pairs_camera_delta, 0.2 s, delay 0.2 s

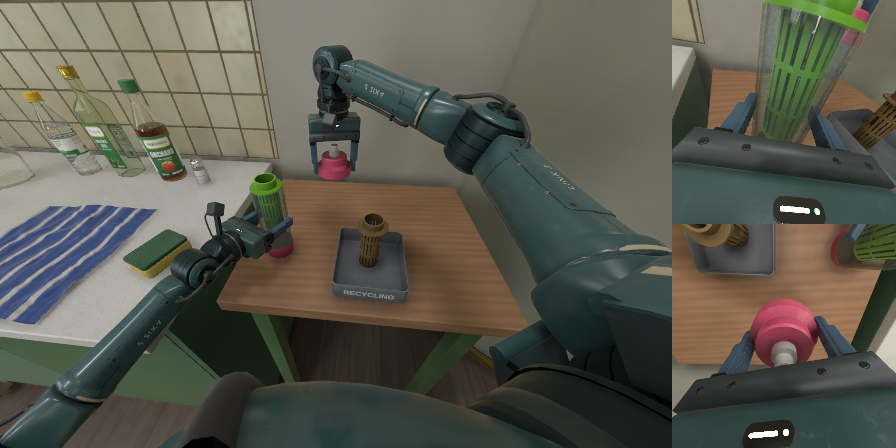R -4 -143 567, 1 75 66, -99 10 -10, 81. L -151 -17 564, 50 -47 73, 86 33 -39, 72. Base. Head -22 41. Camera 467, 0 -76 -66

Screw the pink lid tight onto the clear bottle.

R: position x=-57 y=-14 z=-59 rotation rx=-0.3 ry=-12.8 rz=-11.1 grip=-6 | L: position x=+0 y=+0 z=+0 rotation rx=+0.0 ry=+0.0 rz=+0.1 grip=-6 | base forward=+0 left=+0 turn_left=+0.0
